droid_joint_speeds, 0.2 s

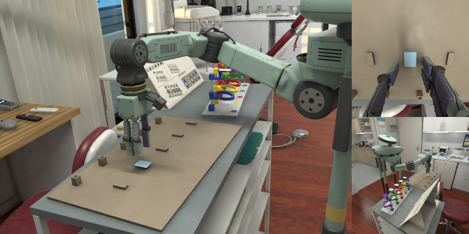R joints -2 109 -82 98 110 -95 84, 522 401 75, 0 0 -100, -30 95 0, 46. Torso joints 617. Base. Camera -137 894 468, 67 -64 -37, -71 -70 -7

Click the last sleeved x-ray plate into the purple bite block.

[0.00, -0.03, -0.02, 0.03, -0.03, 0.03, 0.01, 0.62, -0.001, 0.000, 0.000, 0.00]
